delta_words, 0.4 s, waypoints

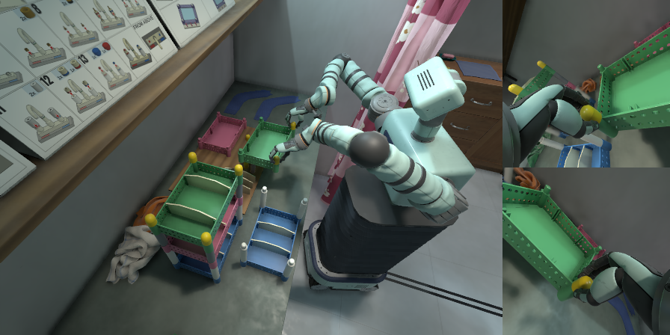R 218 714 874, -1 100 0, -93 -1 37, 17, tips 12 25 104, 21 53 106, 5 55 105. L 127 715 653, -20 98 -4, 97 21 15, 17, tips 13 -25 104, 20 -57 105, 5 -54 105. Base. Camera 935, 2 76 65, 100 -3 0

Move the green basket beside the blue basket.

R left 2 down 1 tipaway 0 close 15t505528488i497483494m499486493 L left 1 down 1 away 1 tipaway 0 close 15t506474489i498516495m499515492 B420540541
